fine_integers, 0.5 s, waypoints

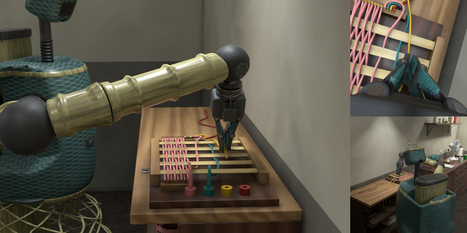R 723 -231 70, -11 31 -94, 94 33 0, 4. Base. Camera 925 -1334 432, -28 92 -26, 96 29 0
72344,-23103,6979,-16532,-23249,-2842,401,0,0,0

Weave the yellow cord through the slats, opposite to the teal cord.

72428,-23588,7888,-15203,-21764,-4330,48,-2,0,2
